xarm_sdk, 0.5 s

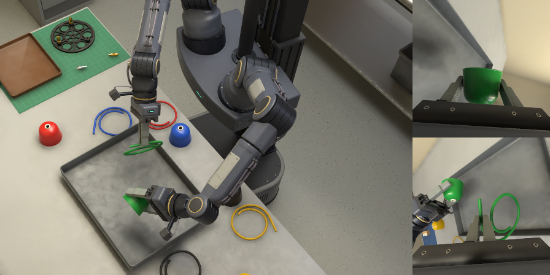R 480 278 175, 27 52 -81, 0 -84 -54, 6. L 563 421 119, 56 -68 -48, 33 -34 88, 69. Camera 835 1185 1630, -30 -48 -83, -89 45 6
right.set_servo_cartesian([479.9, 278.1, 175.2, -146.3, -13.1, -8.4])
right.set_gripper_position(48)
left.set_servo_cartesian([563.3, 421.3, 118.7, 118.4, 1.9, 40.6])
left.set_gripper_position(531)

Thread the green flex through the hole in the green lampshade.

right.set_servo_cartesian([489.4, 350.3, 70.3, -137.5, -17.1, -4.5])
right.set_gripper_position(0)
left.set_servo_cartesian([598.9, 368.9, 66.5, 121.2, -21.5, 26.1])
left.set_gripper_position(454)
